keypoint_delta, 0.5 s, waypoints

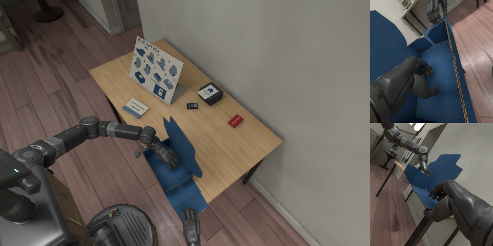R -14 1082 195, -17 69 70, -7 -72 69, 39, tips 15 20 124, 21 74 125, 4 74 126, -12 75 122, -28 77 109. L -113 1073 461, 4 100 4, -79 1 61, 40, tips 15 -19 124, 21 -74 125, 4 -74 125, -13 -74 122, -28 -76 110. Base. Camera 1091, -1 83 56, 100 1 0

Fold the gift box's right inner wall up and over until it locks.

R485400551497503495494504496t500500500i500500500m500500500r500500500l500500500 L497517501515500487490499505t500491500i500500500m500500500r500500500l500500500 B500500500
